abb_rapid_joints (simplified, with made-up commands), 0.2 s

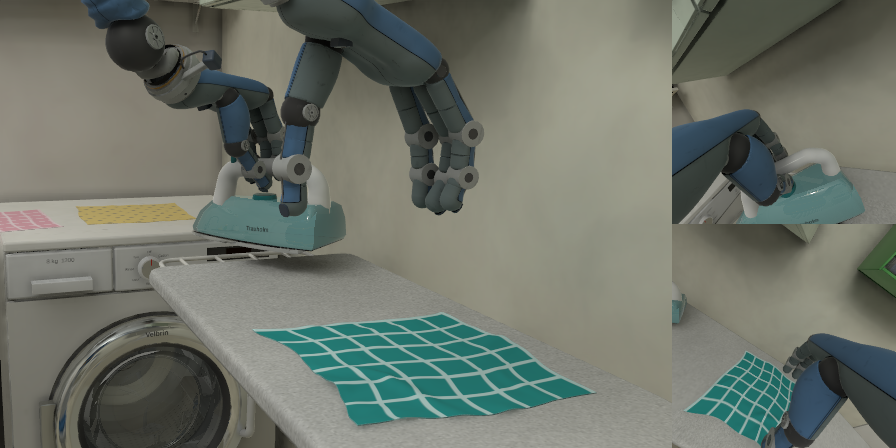R joints 149 -5 2 109 7 -2 -1, 719 -217 1080, 0 0 -100, 100 0 0, 128, tips 27 -2 198, 37 153 200, 7 152 199, -22 151 194. L joints 136 -12 -1 109 46 31 1, 806 298 1036, 40 2 -92, -73 -60 -33, 8, tips 26 -58 196, 36 -94 199, 8 -90 198, -22 -92 192. Torso joints 301. Camera 347 -928 1189, 42 89 -18, 90 -43 3
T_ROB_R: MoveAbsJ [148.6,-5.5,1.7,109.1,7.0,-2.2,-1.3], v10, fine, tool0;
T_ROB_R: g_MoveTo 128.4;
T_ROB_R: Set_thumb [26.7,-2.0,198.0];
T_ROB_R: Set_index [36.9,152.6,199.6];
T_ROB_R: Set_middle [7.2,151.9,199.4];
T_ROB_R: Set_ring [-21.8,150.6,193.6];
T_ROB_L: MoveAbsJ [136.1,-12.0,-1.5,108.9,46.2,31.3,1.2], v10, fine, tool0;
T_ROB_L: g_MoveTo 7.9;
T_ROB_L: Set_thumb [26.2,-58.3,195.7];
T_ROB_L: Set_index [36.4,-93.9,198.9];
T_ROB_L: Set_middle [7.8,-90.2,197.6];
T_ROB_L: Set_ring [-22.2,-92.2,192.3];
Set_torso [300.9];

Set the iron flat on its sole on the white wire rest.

T_ROB_R: MoveAbsJ [148.5,-5.4,1.7,109.2,7.0,-2.1,-1.4], v10, fine, tool0;
T_ROB_R: g_MoveTo 118.4;
T_ROB_R: Set_thumb [26.7,3.5,197.9];
T_ROB_R: Set_index [36.9,147.0,199.6];
T_ROB_R: Set_middle [7.2,146.9,199.4];
T_ROB_R: Set_ring [-21.8,146.2,193.6];
T_ROB_L: MoveAbsJ [135.0,-17.2,-3.7,105.0,69.6,30.6,-9.5], v150, fine, tool0;
T_ROB_L: g_MoveTo 0.0;
T_ROB_L: Set_thumb [29.7,-84.9,185.7];
T_ROB_L: Set_index [36.0,-74.6,191.6];
T_ROB_L: Set_middle [7.3,-85.2,194.8];
T_ROB_L: Set_ring [-21.9,-91.2,192.0];
